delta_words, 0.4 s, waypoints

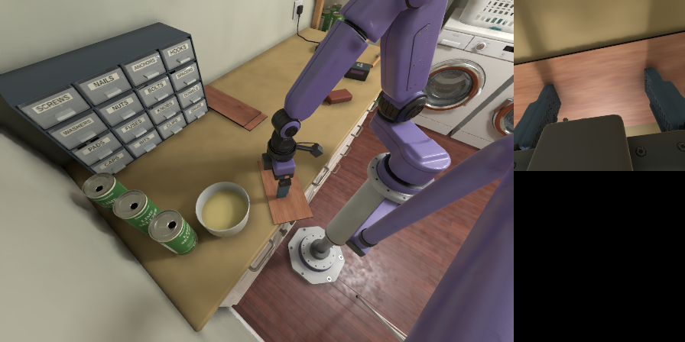R 60 484 312, 0 100 0, -19 0 98, 94. Camera 501, 0 82 58, 100 0 0

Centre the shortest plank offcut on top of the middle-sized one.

R left 13 down 4 near 18 ccw 5 open 1
